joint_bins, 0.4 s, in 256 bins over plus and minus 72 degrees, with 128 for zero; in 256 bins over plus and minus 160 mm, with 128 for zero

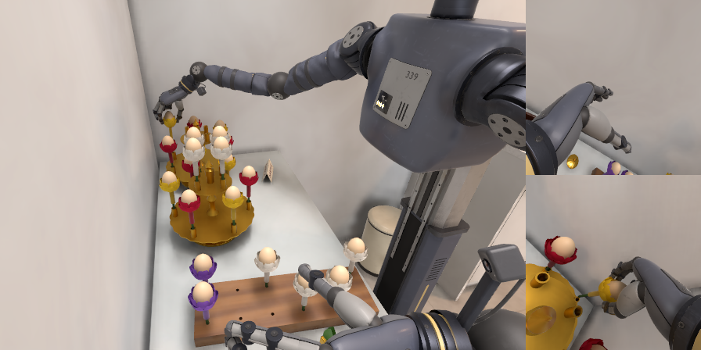R joints 36 50 0 50 63 -56 -51, 604 -643 245, 17 -18 -97, 97 20 13, 44, tips 14 17 124, 24 75 125, 6 77 125, -10 41 59, -22 41 54. L joints -40 62 24 124 51 0 90, 479 322 407, 54 -83 -16, -84 -53 -10, 96, tips 15 12 123, 21 -106 124, 4 -106 125, -13 -107 122, -28 -104 102. Torso joints 825. Base. Camera 554 507 691, -24 -81 -53, -96 26 3

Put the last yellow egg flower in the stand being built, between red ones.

128 128 128 128 128 129 128 76 128 128 128 128 128 128 128 128 128 128 128 128 128 128 128 128 128 128 128 128 128 128 255 128 128 128 128 128 128 128 128 128 128 128 128 128 128 128 128 128 128 128
